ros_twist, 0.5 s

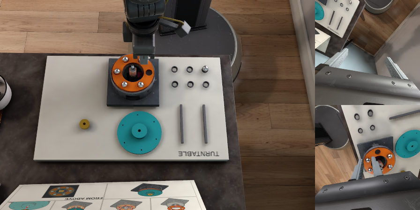R 378 -279 863, 0 0 -100, 98 -19 0, 24. L 566 79 1104, 0 0 -100, -17 98 0, 110. Camera 782 -359 1564, -35 11 -93, 21 98 3

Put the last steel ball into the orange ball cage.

right_twist: {linear: {x: 0.036, y: 0.214, z: -0.049}, angular: {x: 0.00, y: 0.00, z: 0.00}}
right_gripper: {position: 0.030}
left_twist: {linear: {x: 0.000, y: 0.000, z: 0.000}, angular: {x: 0.00, y: 0.00, z: 0.00}}
left_gripper: {position: 0.110}
